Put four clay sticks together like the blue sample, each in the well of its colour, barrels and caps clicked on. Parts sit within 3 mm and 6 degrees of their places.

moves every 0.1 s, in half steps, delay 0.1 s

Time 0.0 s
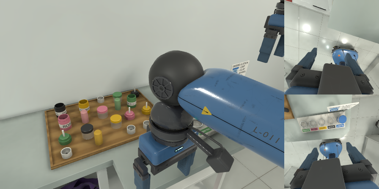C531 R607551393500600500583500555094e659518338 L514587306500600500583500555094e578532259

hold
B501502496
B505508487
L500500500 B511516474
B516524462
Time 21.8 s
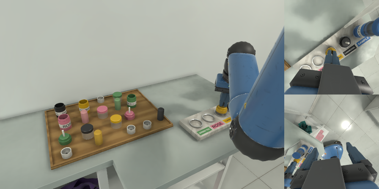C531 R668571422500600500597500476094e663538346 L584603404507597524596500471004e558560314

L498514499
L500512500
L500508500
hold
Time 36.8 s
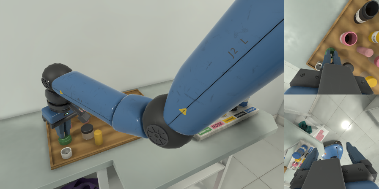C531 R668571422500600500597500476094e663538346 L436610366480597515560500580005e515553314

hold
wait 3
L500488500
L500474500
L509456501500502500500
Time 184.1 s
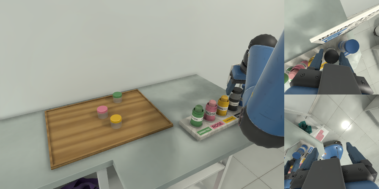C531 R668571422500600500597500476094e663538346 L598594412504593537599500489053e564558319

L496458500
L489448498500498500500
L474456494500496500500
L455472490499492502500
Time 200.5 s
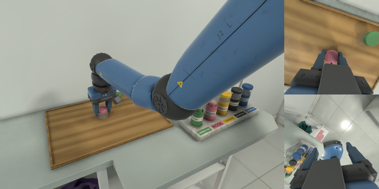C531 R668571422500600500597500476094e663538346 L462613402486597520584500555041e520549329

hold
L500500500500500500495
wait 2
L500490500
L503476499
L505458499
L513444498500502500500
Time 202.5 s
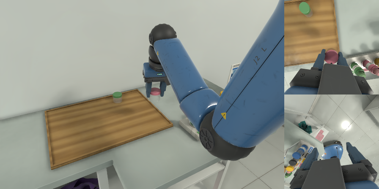C531 R668571422500600500597500476094e663538346 L517589399496597525599501514041e543560314

L606484493501526498500
L608482494501524498500
L608482494498524499500
L606482493498526499500
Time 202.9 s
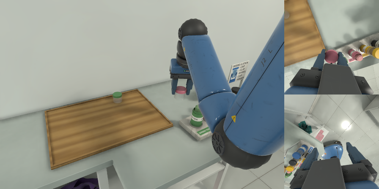C531 R668571422500600500597500476094e663538346 L541585397501597525600501495041e548561310

L604484494501526498500
L596486494501522498500
L580494494499518497500
L560504496498514499500
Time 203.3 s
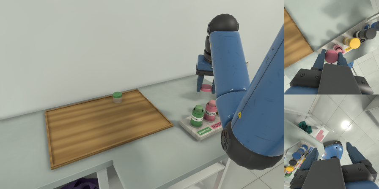C531 R668571422500600500597500476094e663538346 L564582395506597524597500476041e553561310

L536516498500510500500
L516524500
L503520499
L500510500
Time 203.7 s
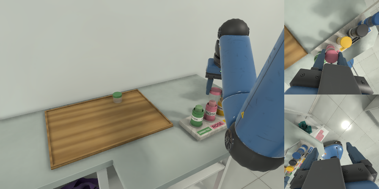C531 R668571422500600500597500476094e663538346 L569586395507597524596500471041e554561309

hold
L500500500
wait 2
L498506499500500500490
L498512499
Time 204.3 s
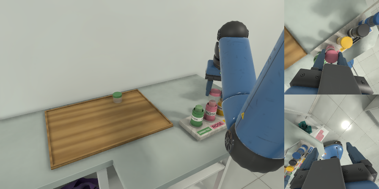C531 R668571422500600500597500476094e663538346 L569587395507597524596500471041e554562308

L498520499
L500526500
L501528498
L501526498
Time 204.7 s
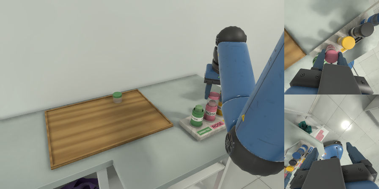C531 R668571422500600500597500476094e663538346 L569592395507597524596500471041e553562306

L500528500497500501500
L499532497
L499534497
hold
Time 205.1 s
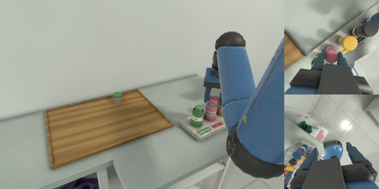C531 R668570421500600501597500476094e663538346 L569594395506597524596501472041e553562306

L500534500
hold
hold
hold
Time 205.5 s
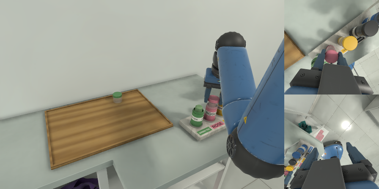C531 R668571421500600501597500476094e663538346 L569594395506597524596501472041e553562307

L498520499
L498506499498500499500
L500498500
L500494500
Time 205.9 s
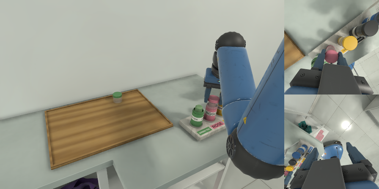C531 R668571421500600500597500476094e663538346 L569594395507597524596500472041e553562306

L501492498
L501492498
hold
hold
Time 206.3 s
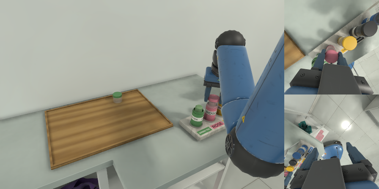C531 R668571422500600500597500476094e663538346 L569593395507597524596500472041e554562307

hold
L500504500
L498508499501500498512
L498506499
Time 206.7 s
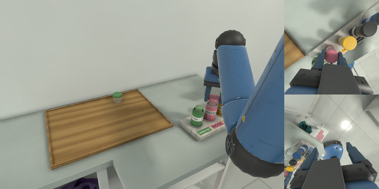C531 R668571422500600500597500476094e663538346 L569593395507597523596500472041e553562306

hold
hold
hold
hold
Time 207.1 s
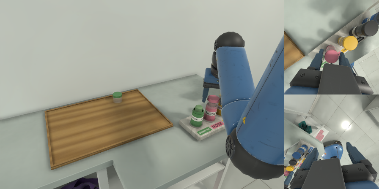C531 R668571422500600500597500476094e663538346 L569594395507597524596500472053e553562306

L501490498
L499476497
L495458501
L488448505500496500500
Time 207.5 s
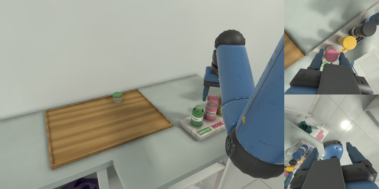C531 R668571422500600500597500476094e663538346 L569590395507597524596500472053e553562307

L472460512502492501500
L454478519502488501500
L431496527502482501500
L413508533503476499503
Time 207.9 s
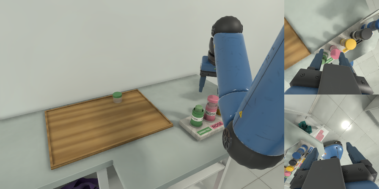C531 R668571422500600500597500476094e663538346 L561583398505596526598500479053e552561312

L402514537503474499500
L398516540504474500500
L395516540505472503500
L395516540505472503500
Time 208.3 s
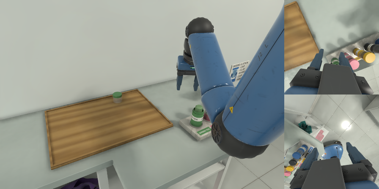C531 R668571422500600500597500476094e663538346 L542586406502596528600500495053e549560315

L395516540504472500500
L393516539504472500500
L394516538503472502500
L396516539505472503500
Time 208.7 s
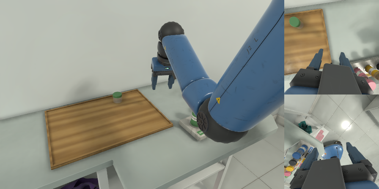C531 R668571422500600500597500476094e663538346 L516590416494595530598500519056e540556325

L395514540505472503500
L395514540505472503500
L399514538505474503500
L404514536503474502500
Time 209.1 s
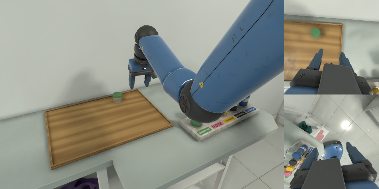C531 R668571422500600500597500476094e663538346 L496593423487594531593500537056e534551332

L416514532503478502500
L432514525503482502500
L453518516503488502500
L472518512502492501500
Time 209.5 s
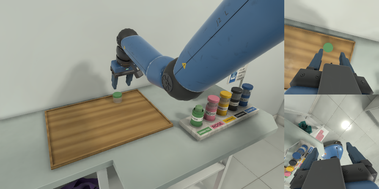C531 R668571422500600500597500476094e663538346 L477597430481593531585500552056e525543341

L487514506
L496508502
L500504500502500501500
hold
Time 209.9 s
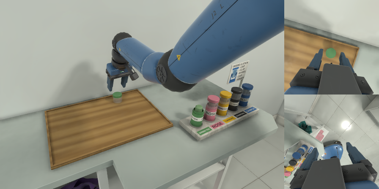C531 R668571422500600500597500476094e663538346 L473600432480593530583500555056e523541343

hold
hold
L500510500
L500522500
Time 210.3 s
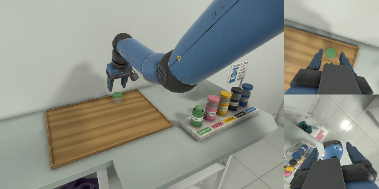C531 R668571422500600500597500476094e663538346 L473600432480593531583500555056e523541343

L500532500
L500536500
L500538500
L500534500
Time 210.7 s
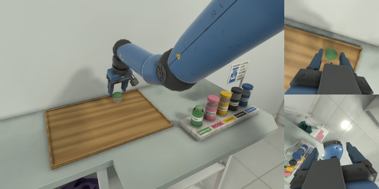C531 R668571422500600500597500476094e663538346 L473607432480593531583500555056e523540344

L501526498
L501516498
L500506500
hold
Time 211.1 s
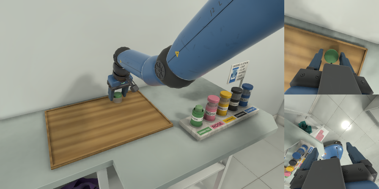C531 R668571422500600500597500476094e663538346 L473613432480593531583500555056e522539345

hold
L500500500500500500482
hold
hold
hold
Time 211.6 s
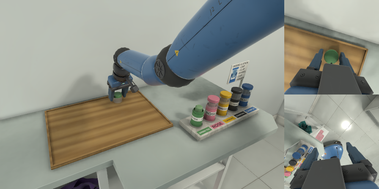C531 R668571422500600500597500476094e663538346 L473613432480593531583500555048e522539345

hold
hold
L501498498500500500495
hold
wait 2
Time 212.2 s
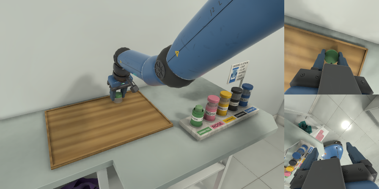C531 R668571422500600500597500476094e663538346 L474613432480593531583500555041e522539345

L500490500
L500478500
L504460498
L510446494500504500500
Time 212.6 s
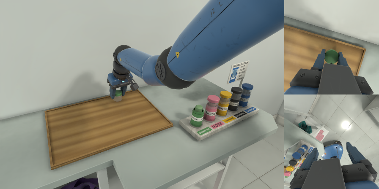C531 R668571422500600500597500476094e663538346 L474610432479593531583500555041e522540344

L528440484498510499500
L547442472498514499500
L565456464500520500500
L578470458500524500500
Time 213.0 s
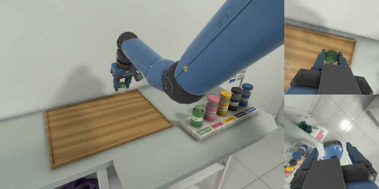C531 R668571422500600500597500476094e663538346 L483596427483593533589500546041e529548336

L588478452498526499500
L592480450498528499500
L592482450498530499500
L592482450500530500500
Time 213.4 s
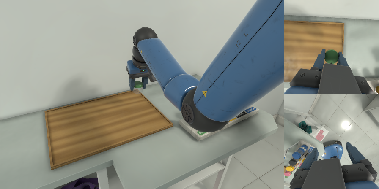C531 R668571422500600500597500476094e663538346 L500592417489593535596500530041e536555326

L593482448501528498500
L595482449499528497500
L595482449498530499500
L593482448498530499500
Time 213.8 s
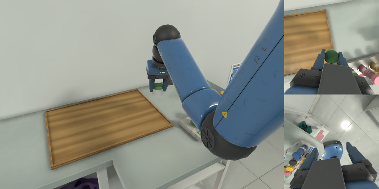C531 R668571422500600500597500476094e663538346 L520587406497593537600500508041e543560314

L593482448500530500500
L592482450500530500500
L588482452501528498500
L582486455499524497500
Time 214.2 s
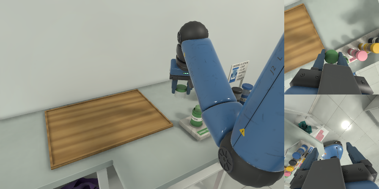C531 R668571422500600500597500476094e663538346 L540583395504593537599501486041e549562303

L568494463498520499500
L551506472500516500500
L530518485501510498500
L513524494
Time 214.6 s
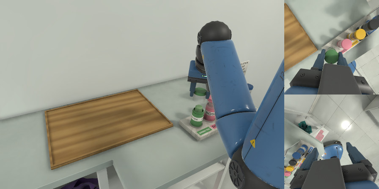C531 R668571422500600500597500476094e663538346 L553583387510593536596501473041e551563295

L504520498500502500500
L500510500
hold
L500500500
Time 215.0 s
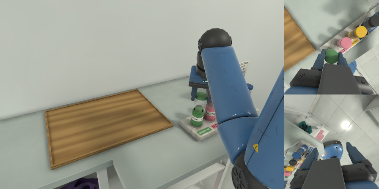C531 R668571422500600500597500476094e663538346 L554586387510593536596500471041e551563292

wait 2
L500506500500500500490
L499512497
L499516497
L500520500
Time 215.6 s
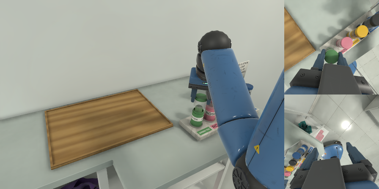C531 R668571422500600500597500476094e663538346 L554588387510593536596500471041e551563292

L500524500
L501524498
L500522500
L500522500498500499500
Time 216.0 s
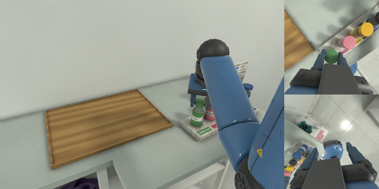C531 R668571422500600500597500476094e663538346 L554594387510593536596500471041e551563289

L498524499497500501500
L499530497495500501500
L499532497
hold
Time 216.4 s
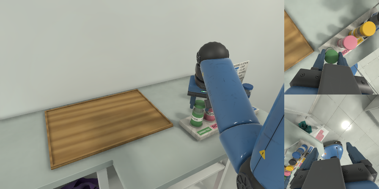C531 R668571421500600501597500476094e663538346 L554595387510593536596501471041e551563290

hold
L498518499496500500500
L500506500500500500500
L500498500
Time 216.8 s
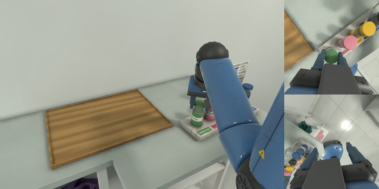C531 R668571421500600500597500476094e663538346 L554595387510593536596500471041e551563290

L500494500
L500492500
L501492498
hold
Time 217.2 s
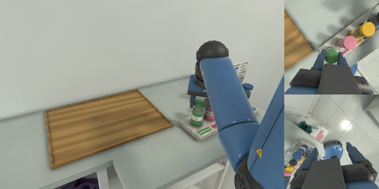C531 R668571422500600500597500476094e663538346 L554594387510593536596500471041e551563290

hold
hold
hold
L500504500
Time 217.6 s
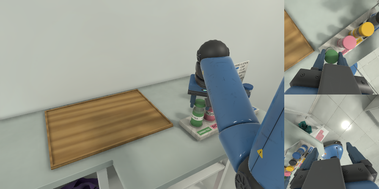C531 R668571422500600500597500476094e663538346 L554593387510593536596500471041e551563289

L500508500501500498512
hold
hold
hold
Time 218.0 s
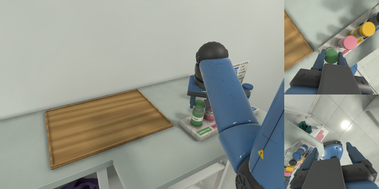C531 R668571422500600500597500476094e663538346 L554594387511593536596500471048e551563289

hold
hold
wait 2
L500492500
L500480500
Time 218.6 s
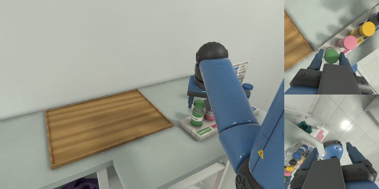C531 R668571422500600500597500476094e663538346 L554595387511593536596500471053e551563289

L500460500
L501440503504500498500
L501424503511500497500
L501418503516500496500
